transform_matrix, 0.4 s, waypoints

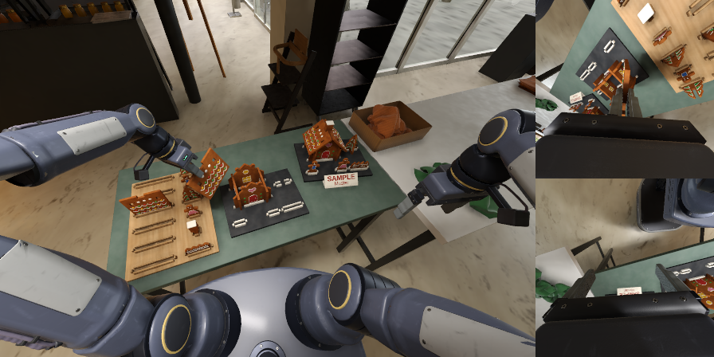R 215 -394 1119, 0 0 -100, 0 100 0, 110. L 446 161 1050, 7 -35 -93, 58 77 -25, 7. Base. Camera 44 -9 1537, 59 -7 -81, -12 -99 0
right matrix: -1.000 0.000 -0.002 0.215 0.000 1.000 0.000 -0.394 0.002 0.000 -1.000 1.119; gripper: 0.110
left matrix: -0.808 0.584 0.074 0.446 0.526 0.773 -0.354 0.161 -0.264 -0.247 -0.932 1.050; gripper: 0.007
base: 0.000 0.000 0.000

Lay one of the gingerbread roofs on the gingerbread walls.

right matrix: -1.000 0.000 -0.002 0.215 0.000 1.000 0.002 -0.394 0.002 0.002 -1.000 1.119
left matrix: -0.962 0.250 0.112 0.477 0.154 0.833 -0.531 0.022 -0.226 -0.494 -0.840 1.083; gripper: 0.000
